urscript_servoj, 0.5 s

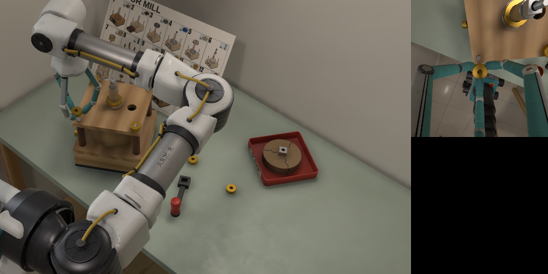R joints 105 6 -80 108 101 -97 -152, 452 157 215, 0 0 -100, -25 -97 0, 22, tips 0 -16 198, 15 9 199, -16 9 199. Torso joints 265. Camera -316 -581 1272, 61 29 -74, 50 -86 7
servoj([1.8292, 0.0980, -1.3981, 1.8793, 1.7633, -1.7008, -2.6484])
rq_move(223)
set_thumb([0.000, -0.016, 0.198])
set_index([0.015, 0.009, 0.199])
set_middle([-0.016, 0.009, 0.199])
set_torso([0.265])

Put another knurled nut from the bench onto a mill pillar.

servoj([1.8176, 0.0925, -1.3995, 1.8691, 1.7516, -1.7017, -2.7256])
rq_move(244)
set_thumb([0.000, -0.005, 0.195])
set_index([-0.001, 0.000, 0.192])
set_middle([0.000, 0.000, 0.192])
